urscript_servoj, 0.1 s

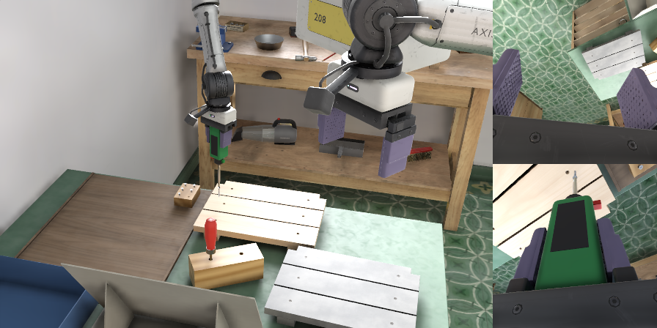R joints -14 81 -66 114 17 -34 57, 89 -452 264, 0 0 -100, 25 -97 0, 42. L joints 108 71 -97 107 99 -98 37, 461 410 733, 0 0 -100, 0 -100 0, 94. Torso joints 753. Base. Camera 979 856 1088, -53 -69 -50, -80 60 2
servoj([-0.2418, 1.4149, -1.1574, 1.9929, 0.2985, -0.5984, 1.0005]) # right
rq_move(141) # right
servoj([1.8913, 1.2368, -1.6913, 1.8758, 1.7262, -1.7133, 0.6438]) # left
rq_move(0) # left
set_torso([0.753])
set_base([0.000, 0.000, 0.0000])

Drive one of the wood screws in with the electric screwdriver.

servoj([-0.2537, 1.3728, -1.1594, 1.9807, 0.2627, -0.6195, 1.0183]) # right
rq_move(168) # right
servoj([1.8907, 1.2368, -1.6915, 1.8761, 1.7260, -1.7125, 0.6441]) # left
set_base([0.000, 0.000, 0.0002])
